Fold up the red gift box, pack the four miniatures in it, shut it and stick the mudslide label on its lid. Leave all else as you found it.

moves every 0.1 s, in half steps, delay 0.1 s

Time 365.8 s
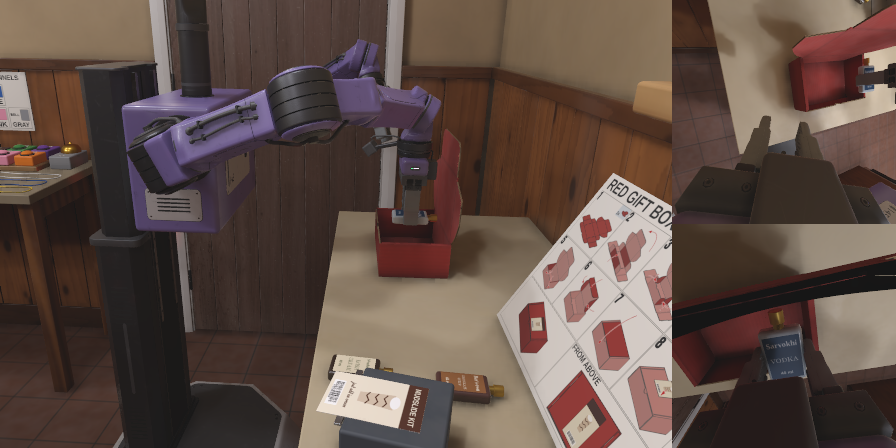C520 R539590507499600499495499400047e490524440 L531563579525587458464468412034e465550657

R513528627502496498500e534522610
R511526587
hold
R504506517
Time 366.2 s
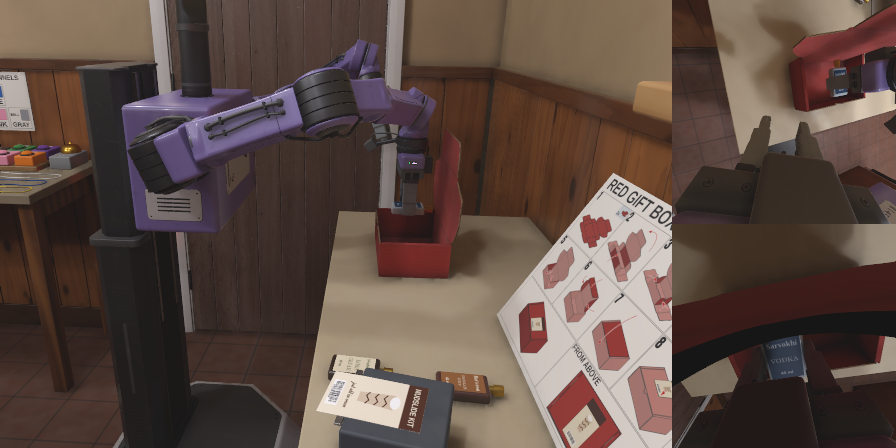C520 R541594529499600499497499400047e497527460 L531563579525587458464468412034e465550657

hold
hold
hold
R500534500
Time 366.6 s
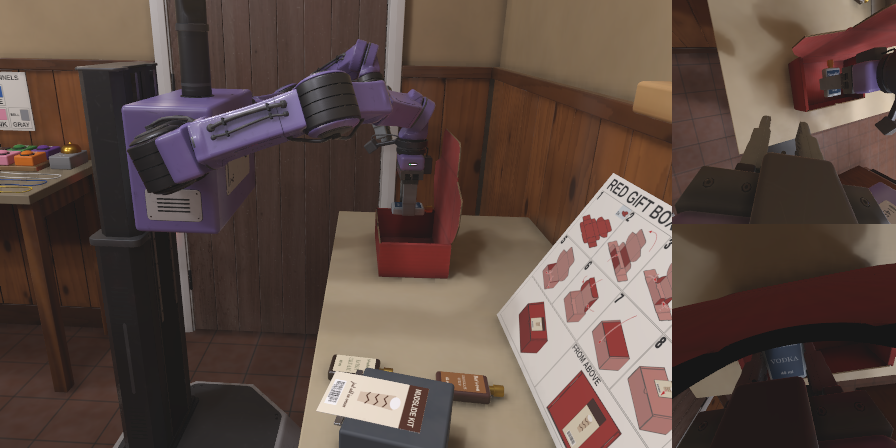C520 R541594530500600500497500400047e497527460 L531563579525587458464468412034e465550657

R500566500
R500596498e516548502
R500602500e516552502
R500590500e514548504
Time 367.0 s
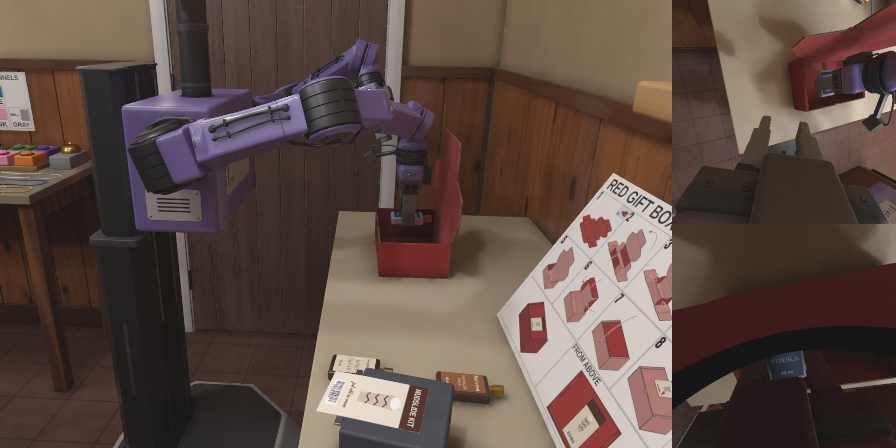C520 R541602530500600500497500400047e498530461 L531563579525587458464468412034e465550657

R500568500e510538503
R500540500e506522503
hold
hold
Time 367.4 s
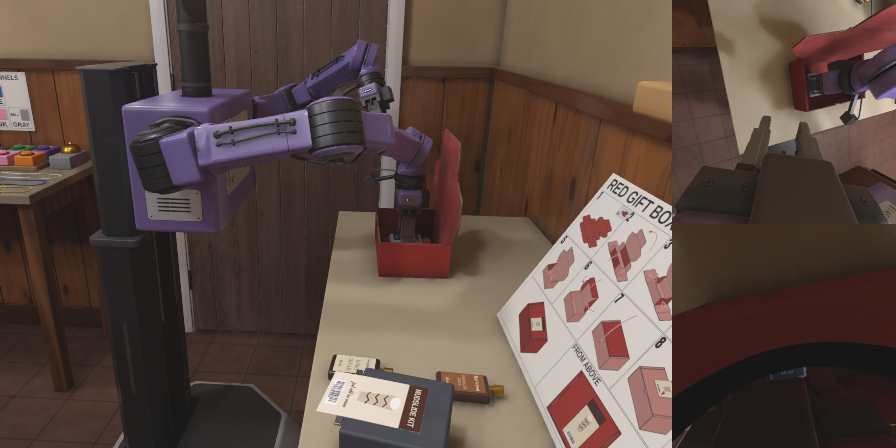C520 R541614530499600500497500400047e500537461 L531563579525587458464468412034e465550657

hold
hold
R500500500500502500521
hold
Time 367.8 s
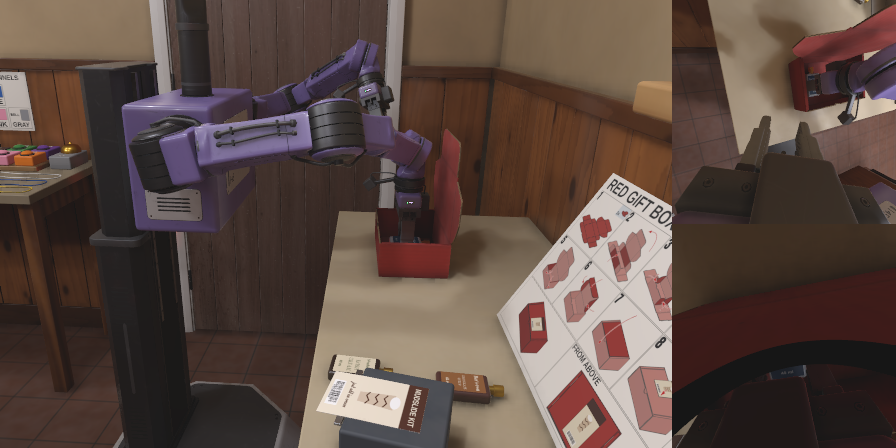C520 R541615530500600500497500400050e500537461 L531563579525587458464468412034e465549657

hold
hold
R498492500
R498452500
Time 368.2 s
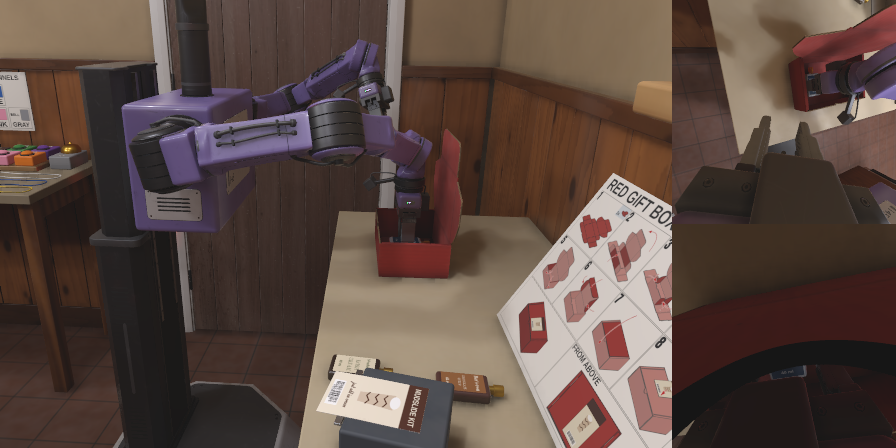C520 R541615530500600500496500400068e500537461 L531563579525587458464468412034e465549657

R496406497e487452490
R495368491e480436483
R491362476e476434472
R490392434e469444437
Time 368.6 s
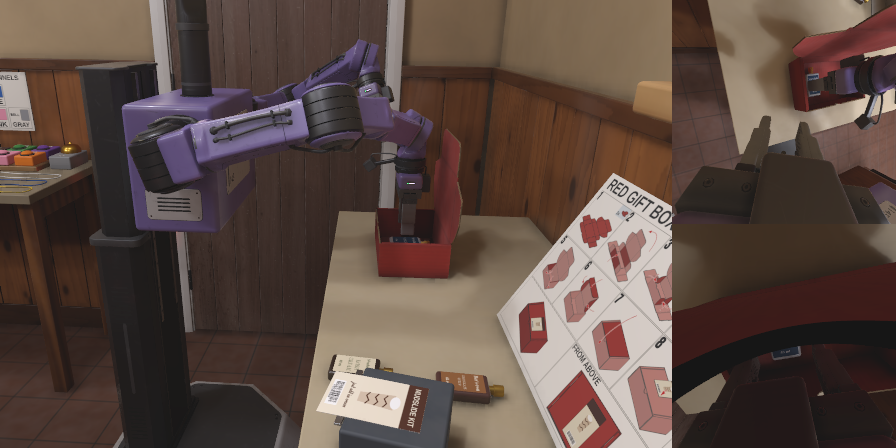C520 R541601530500600500496500400068e498531460 L531563579525587458464468412034e465549657

R489432385e464462402
R488468349500502502500e456482372
R489486331e448496363
R488492324e439506366
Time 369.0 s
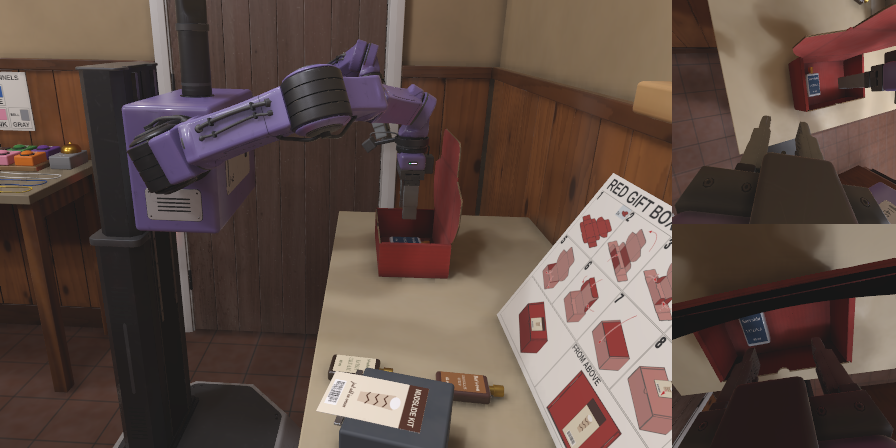C520 R539590510500600501496501400068e491524441 L531563579525587458464468412034e465550657

R486496324498504502500e430514370
R486498324e423518379
R484498324e415520388
R476498324498504502500e409528393
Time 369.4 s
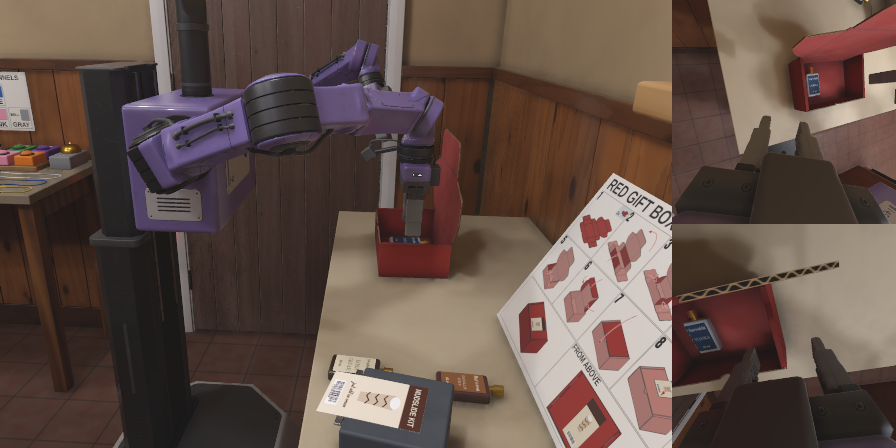C520 R537589482500600500494500400068e479526422 L531563579525587458464468412034e465550657

R465498327e402534400
R450498333500506502500
R438500335
R429502338498506500500
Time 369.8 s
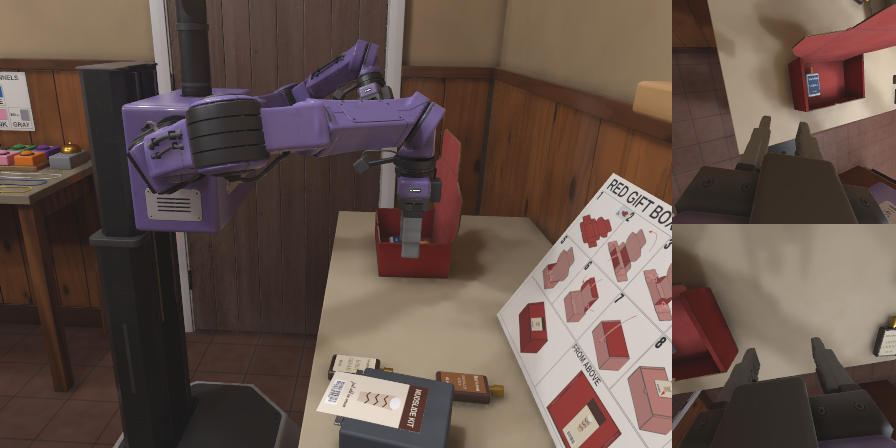C520 R530588456500600501491501400068e462532406 L531563579525587458464468412034e465550657

R425502339498506500500
R425502341498506502500
R424502343498506502500
R426508345500506502500
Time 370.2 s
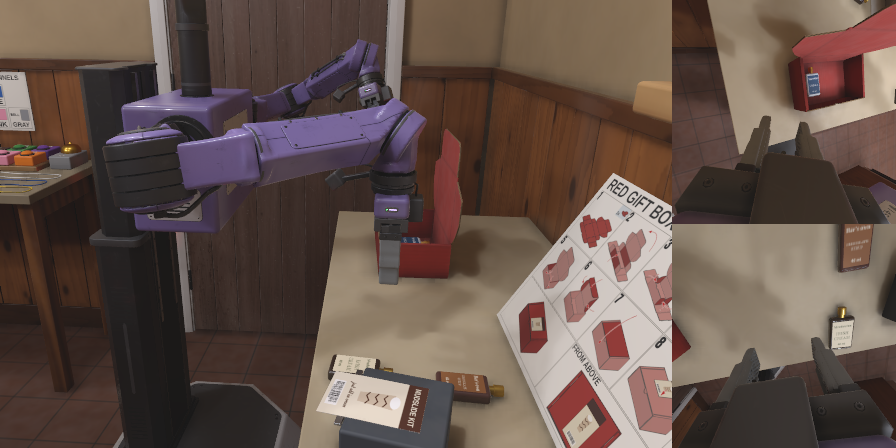C520 R519588431501600500488500401068e442541397 L531563579525587458464468412034e465550657

R429522354500506502500
R444554389
R464582430497504504500
R481576465
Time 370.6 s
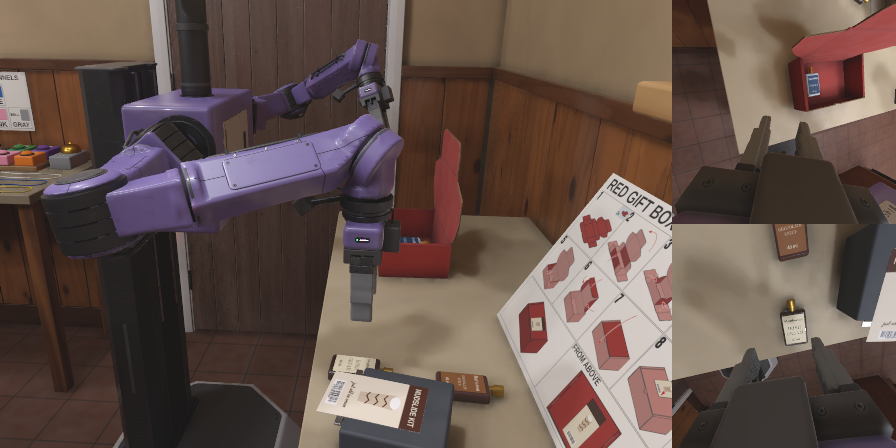C520 R510592413501600501486501401068e430551395 L531563579525587458464468412034e465550657

R494550487
hold
hold
hold
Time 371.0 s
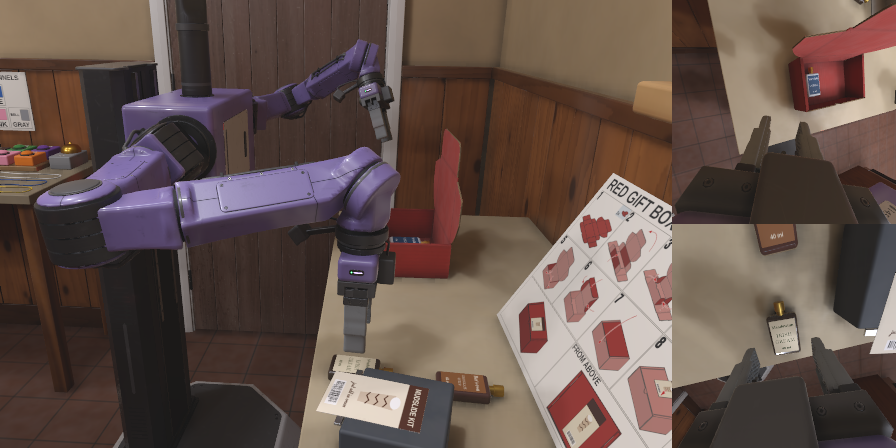C520 R509600410500600500485500401068e427554395 L531563579525587458464468412034e465550657

hold
R498534500
R496568499
R494590499
R496586499
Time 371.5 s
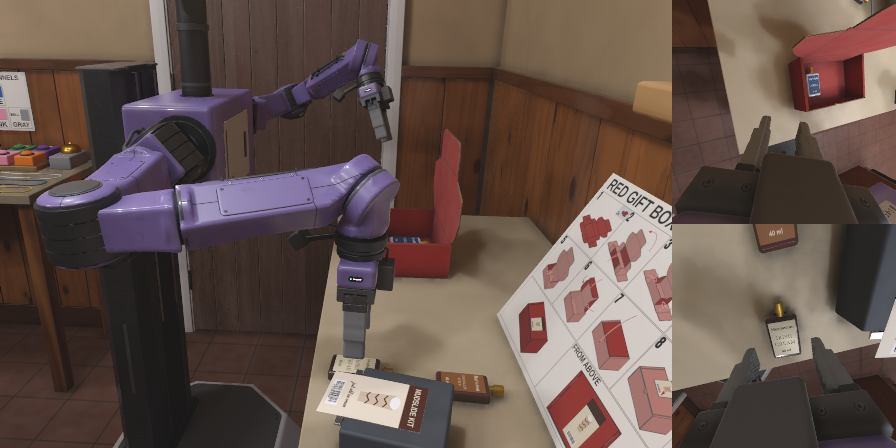C520 R508606410499600500485500401068e426555395 L531563579525587458464468412034e465550657

R498560500
hold
hold
hold
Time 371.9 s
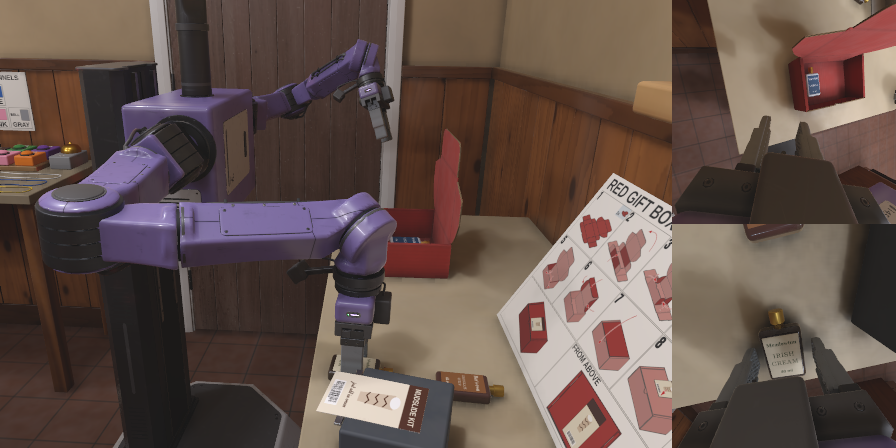C520 R508616410499600500485500401068e426555395 L531563579525587458464468412034e465550657

hold
R500500500500502500460
R500500500500502500460
R500500500500500500460
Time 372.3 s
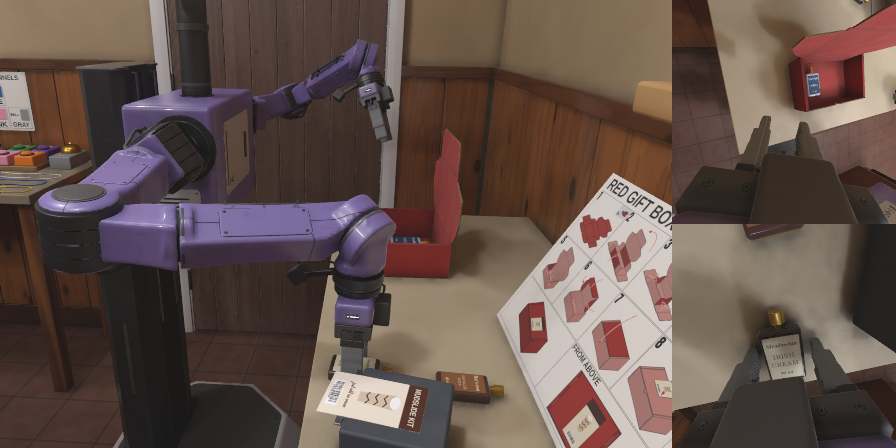C520 R508616410499600500485500401048e426556395 L531563579525587458464468412034e465550657

R500500500500500500490
R500492500500500500490
R500452500500500500490
R500406502
R501370504
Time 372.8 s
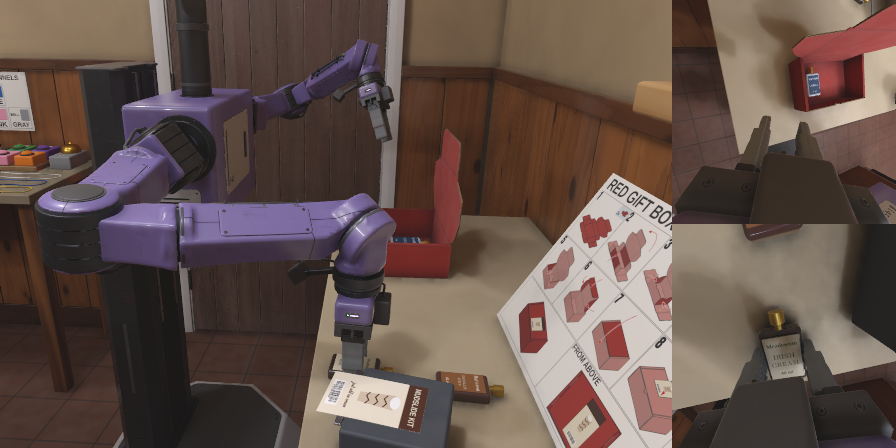C520 R508614410499600500484500401047e426556395 L531563579525587458464468412034e465550657

R506358515
R525384552500498500500
R547418594500496500500
R563456631500494500500e601424513
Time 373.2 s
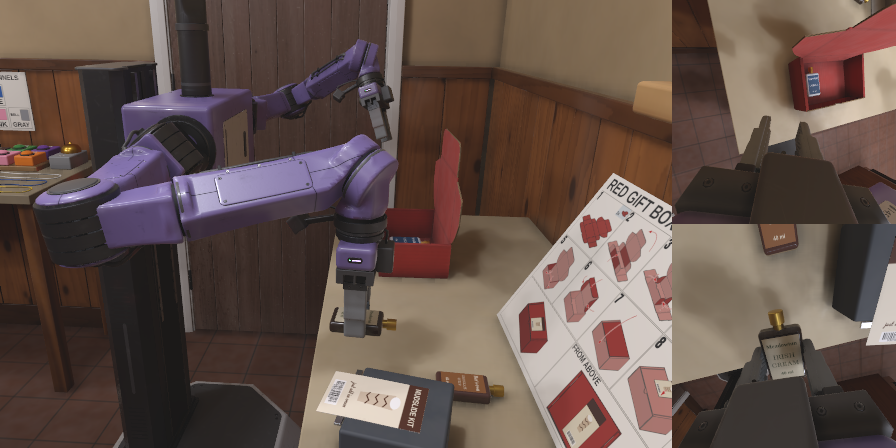C520 R510593414500600500485500401047e431550395 L531563579525587458464468412034e465550657

R573478650500492500500e614424523
R575492659500492500500
R577498663502492498500
R575500663502492498500
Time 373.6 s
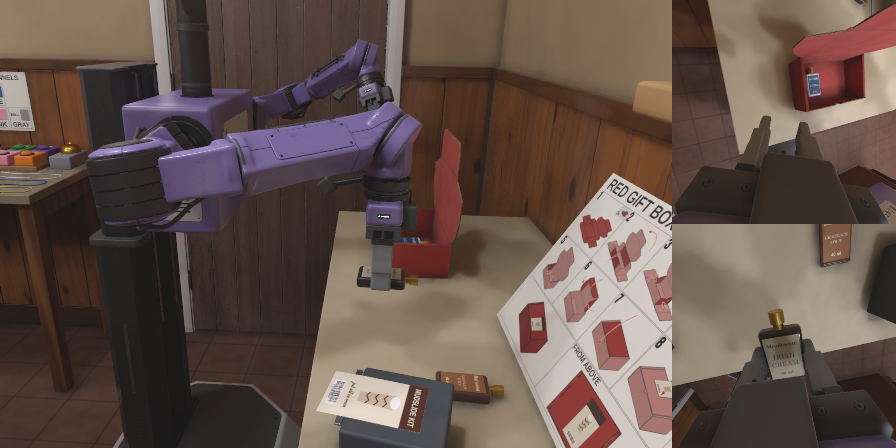C520 R520589433499600499488499401047e445540397 L531563579525587458464468412034e465550657

R573500662e627446573
R566500666502494498500e621456583
R556502668502494498500e614464592
R541504670502494498500e603470596
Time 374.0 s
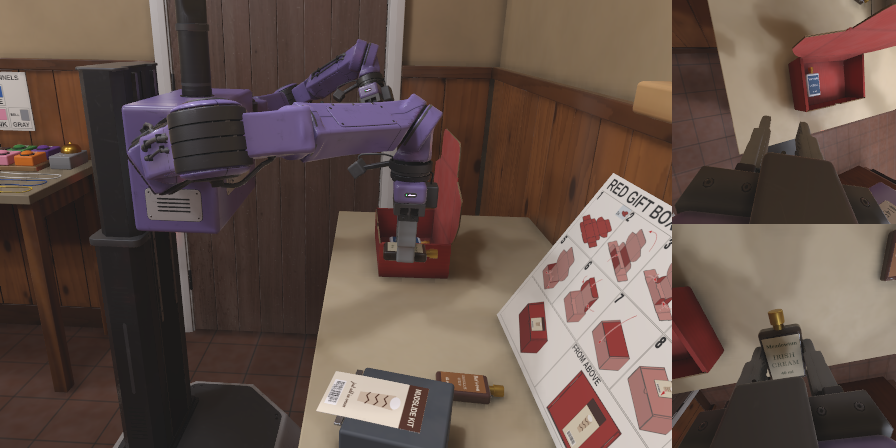C520 R533589461499600499492499400047e470529412 L531563579525587458464468412034e465550657

R529506672502494498500e594474603
R521506673e585478608
R517508670502496498500e578484615
R517520656e568496611
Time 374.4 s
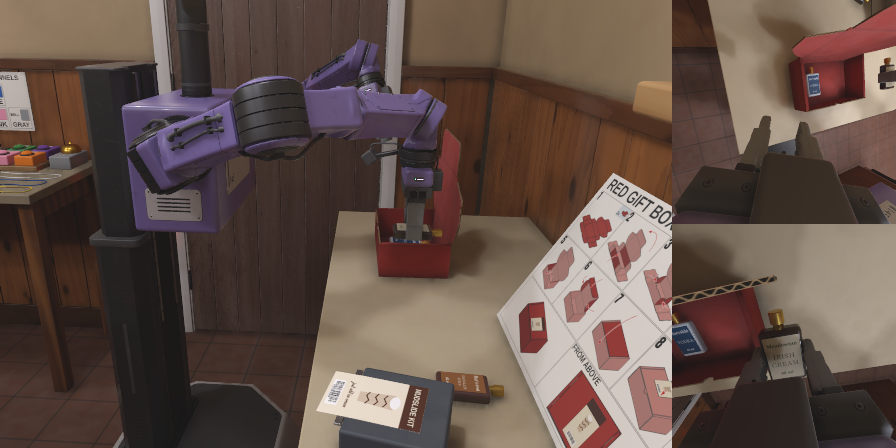C520 R538589488499600499495499400047e484525429 L531563579525587458464468412034e465550657

R517530634502496498500e558506602
R513528591e540512571
hold
R503506519
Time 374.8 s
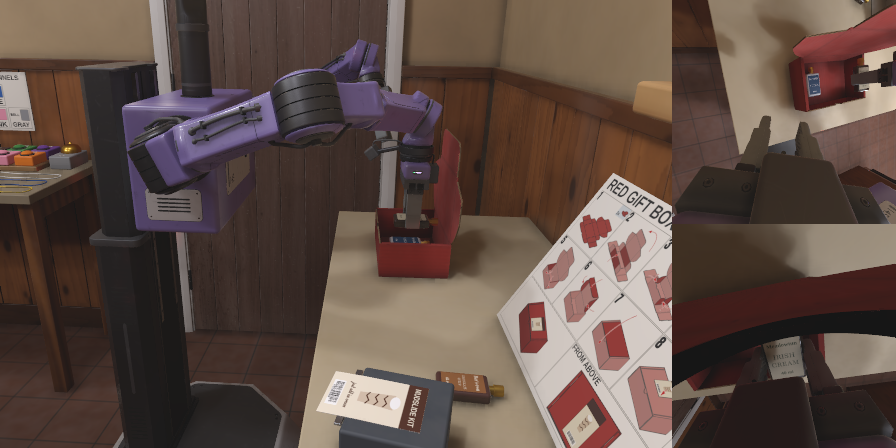C520 R540593508499600499497499400047e492526442 L531563579525587458464468412034e465550657

hold
hold
hold
R500534500
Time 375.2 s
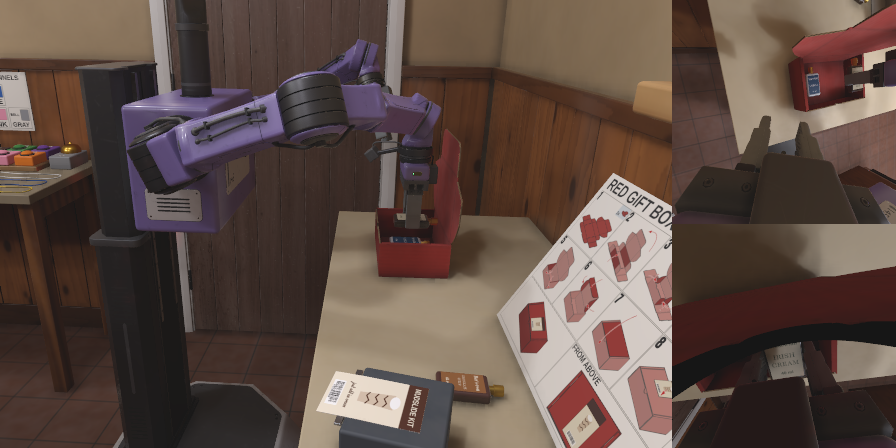C520 R540594509500600500497500400047e492526442 L531563579525587458464468412034e465550657

R500568500
R500598500e518548503
R500604500e518552503
R500592500e516546504
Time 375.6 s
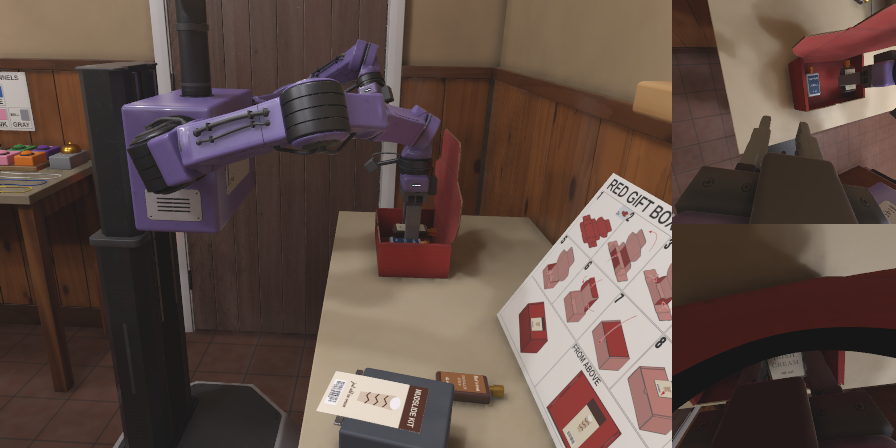C520 R540602509500600500497500400047e493529442 L531563579525587458464468412034e465550657

R498570500e510536501
R500542500
hold
R500506500500502500500
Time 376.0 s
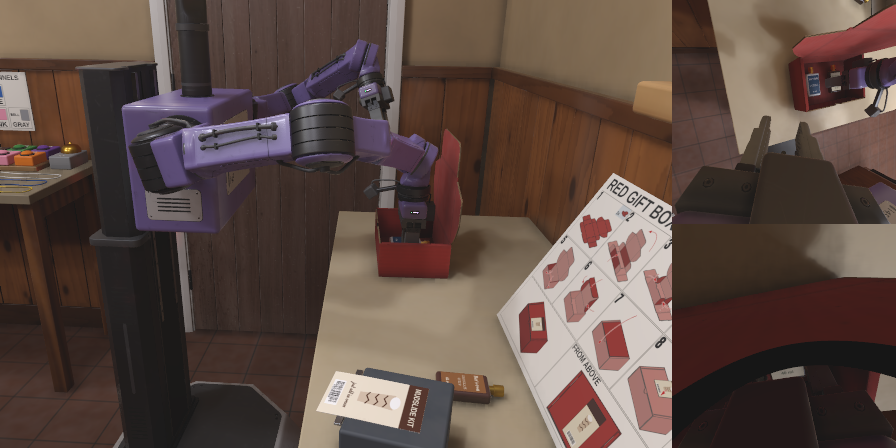C520 R540615509500600500497500400047e495536443 L531563579525587458464468412034e465550657

hold
hold
hold
R500500500500500500521
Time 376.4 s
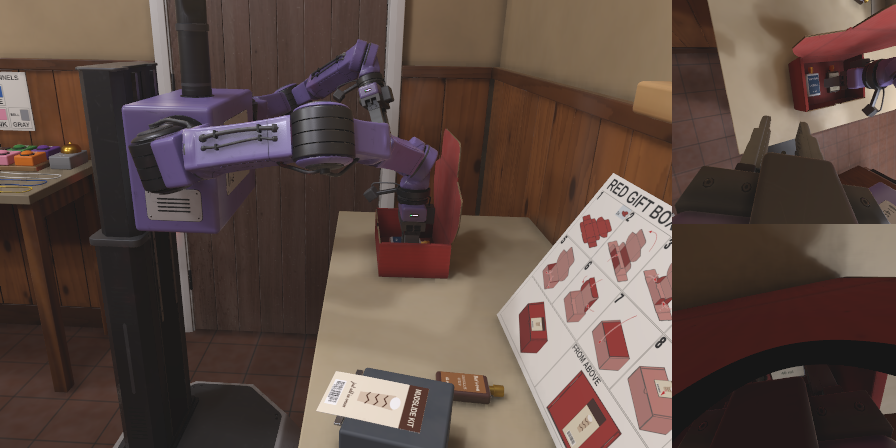C520 R540615509500600500496500400047e495536443 L531563579525587458464468412034e465550657

hold
hold
hold
R498476500
R496430499
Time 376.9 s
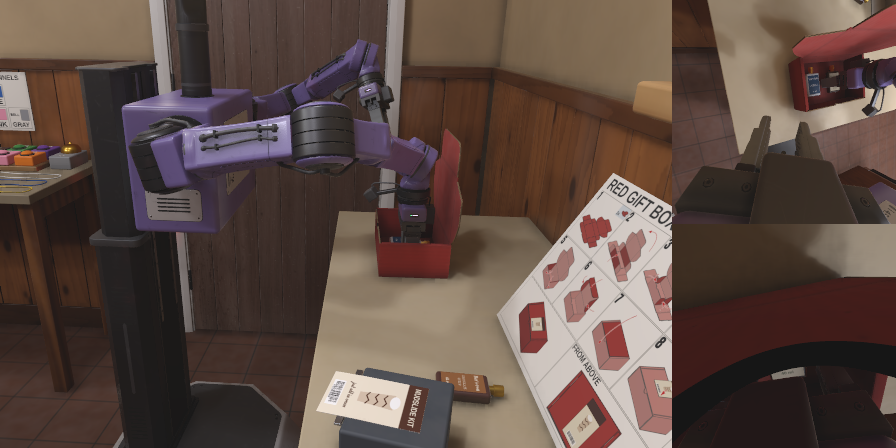C520 R540615509500600500496500400068e495536443 L531563579525587458464468412034e465550657

R496386497e479444489
R493360491e474436486
R489374462e465446464 L498500500
R489410413e453464432
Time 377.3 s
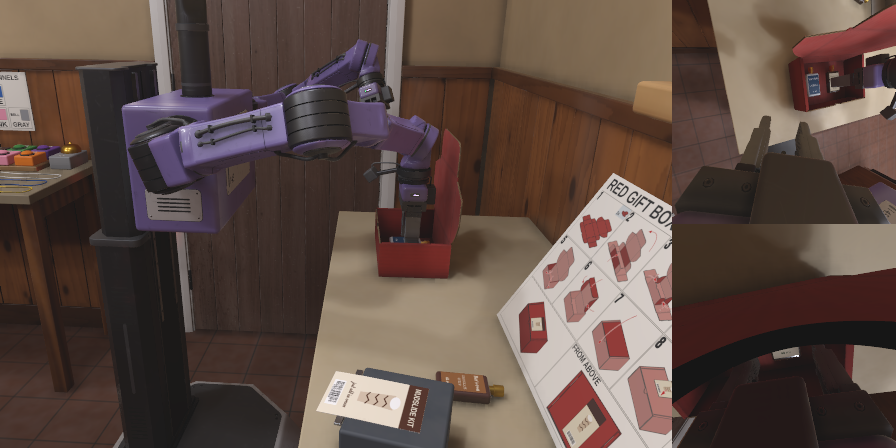C520 R540602509500600500496500400068e493529442 L531563579525587458464468412034e465550657

R487448371500502500500e440486402
R485476342500504502500e430504388
R485488332e422516387
R485492330500504502500e419522395
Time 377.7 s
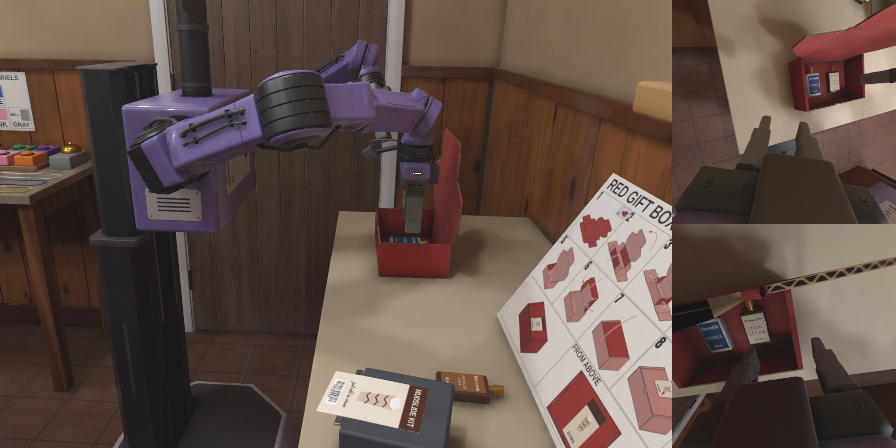C520 R538590490500600500495500400068e481526424 L531563579525587458464468412034e465550657

R491496329e419526407
R499498328498504502500e423530420
R509500328498506502500e431532435
R515500328e439532446
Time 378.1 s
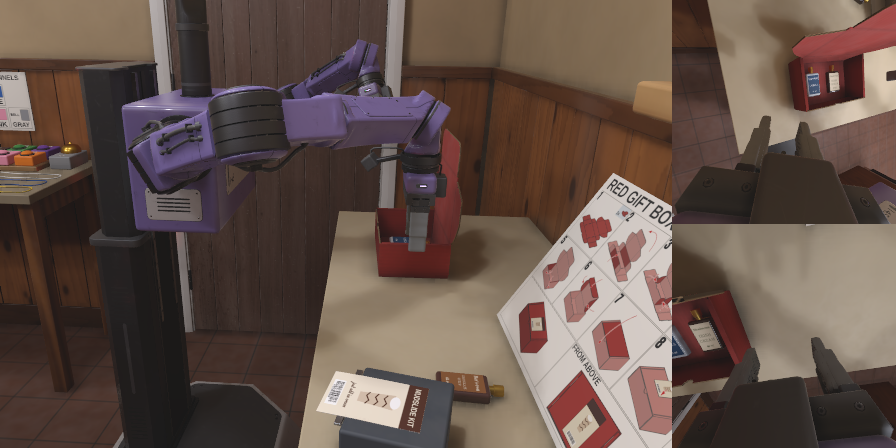C520 R537589463500600500493501400068e469530411 L531563579525587458464468412034e465550657

R522502327498506500500e450530458
R524502328e458526468
R524502328498506500500e467526475
R524502328
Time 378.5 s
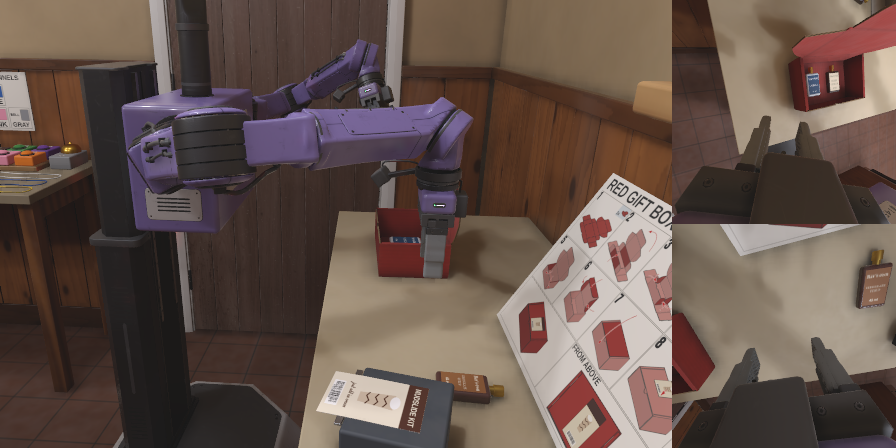C520 R540588440500600500491500400068e463534406 L531563579525587458464468412034e465550657

R523506330498506502500
R523512334498506500500
R519536361
R512570403
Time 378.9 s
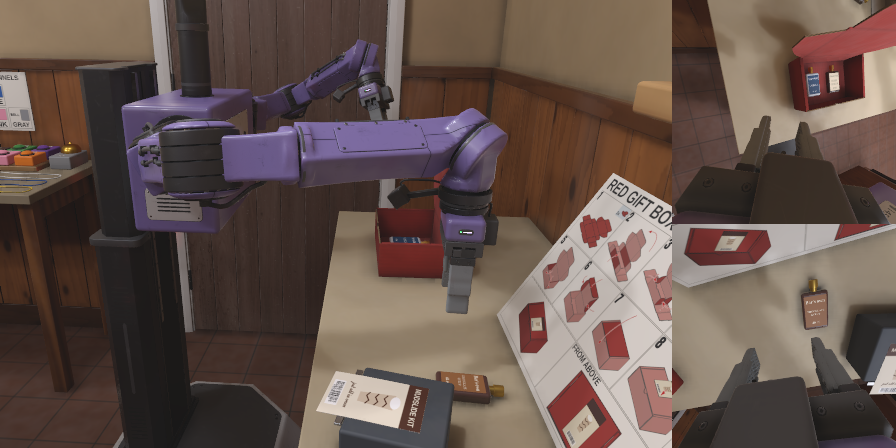C520 R544589411500600500488500401068e461537404 L531563579525587458464468412034e465550657

R506580444498502500500
R502562474e505526497
R501532490
hold
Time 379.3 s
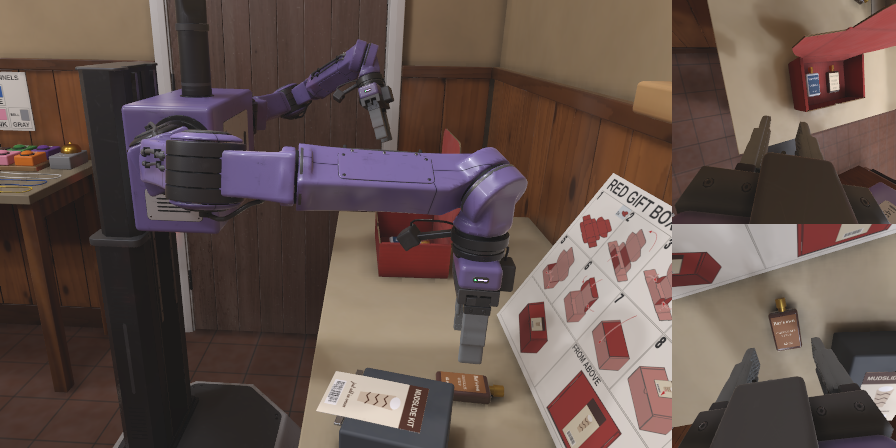C520 R545599401499600500487500401068e461540403 L531563579525587458464468412034e465550657

hold
hold
R498536500
R496570499500498500500
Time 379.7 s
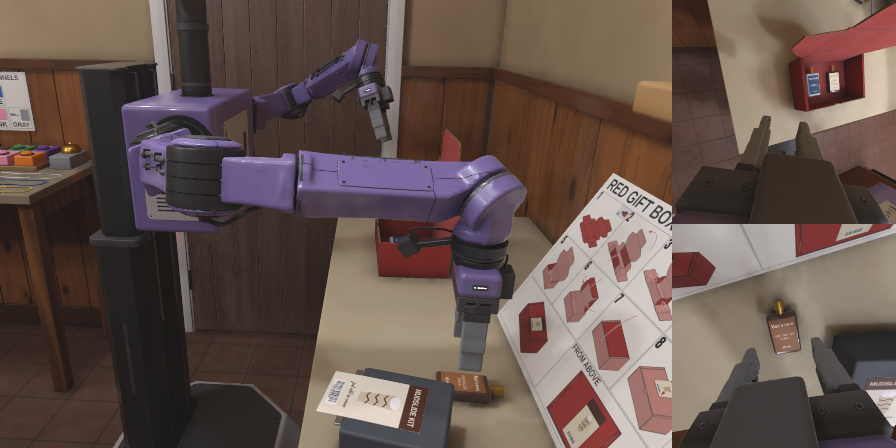C520 R545601401500600500486500401068e461541403 L531563579525587458464468412034e465550657

R494592499
R496586497
R498560498
hold
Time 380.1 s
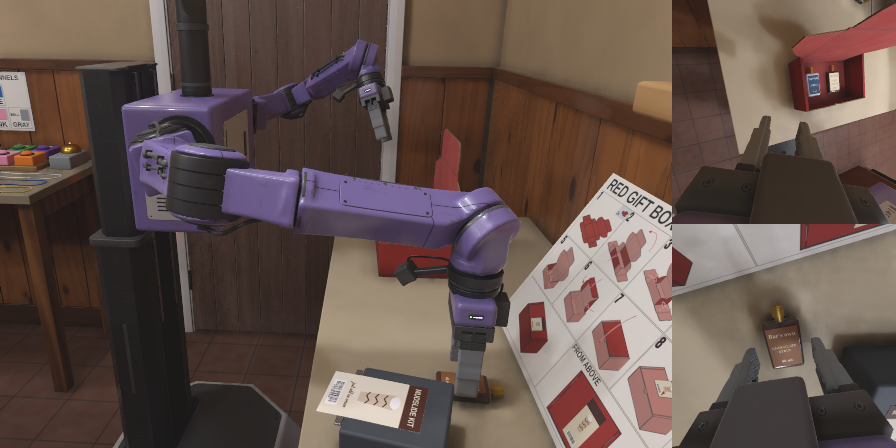C520 R545614401499600500487500401068e462545403 L531563579525587458464468412034e465550657

hold
hold
hold
R500500500500500500460
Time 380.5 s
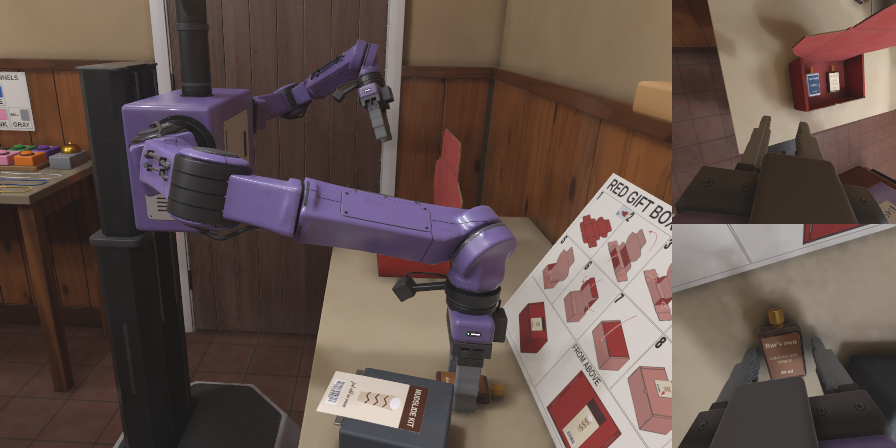C520 R544616401500600500487500401068e462545403 L531563579525587458464468412034e465550657

R500500500500500500460
R500498502500500500460
R500498502500500500490
R500492500500500500490
